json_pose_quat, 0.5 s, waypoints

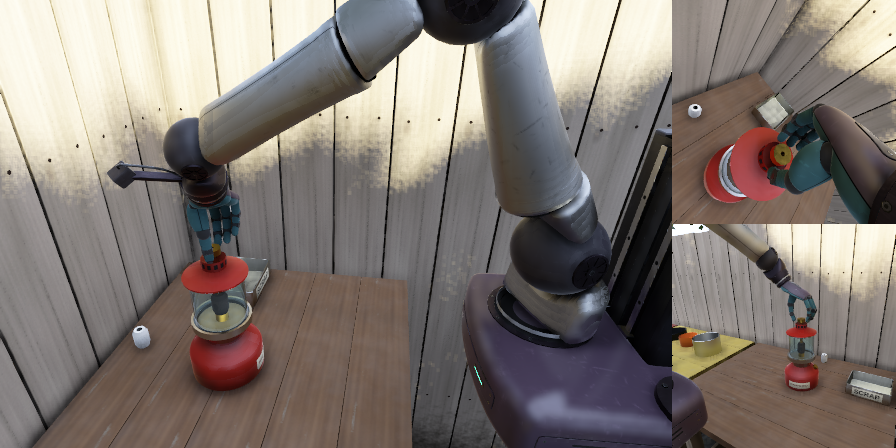R 580 -100 1097, 1 1 -100, 29 -96 -1, 38, tips 15 21 125, 21 73 126, 3 74 125, -13 74 121, -28 76 109. Base. Camera 311 483 1457, 8 -88 -46, -100 -9 1
{"arm": {"position": [0.580, -0.100, 1.097], "rotation": [0.003, -0.989, -0.148, -0.004], "gripper": 0.038, "thumb": [0.015, 0.021, 0.125], "index": [0.021, 0.073, 0.126], "middle": [0.003, 0.074, 0.125], "ring": [-0.013, 0.074, 0.121], "little": [-0.028, 0.076, 0.109]}, "base": [0.000, 0.000, 0.000]}

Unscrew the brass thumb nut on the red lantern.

{"arm": {"position": [0.580, -0.102, 1.097], "rotation": [-0.001, -0.908, 0.419, 0.000]}}
